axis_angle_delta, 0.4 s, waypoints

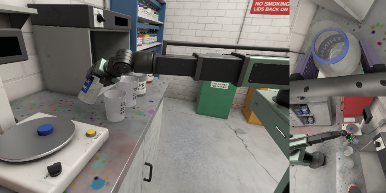R 801 81 150, 80 -31 -51, -58 -61 -54, 71. Base. Camera 441 618 343, 25 -88 -40, -95 -29 5

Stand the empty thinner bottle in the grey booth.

position: -3.4 -1.7 2.3; rotation: 0.81 -0.47 0.34 25.0; gripper: 6.1
base: 0.0 0.0 0.0
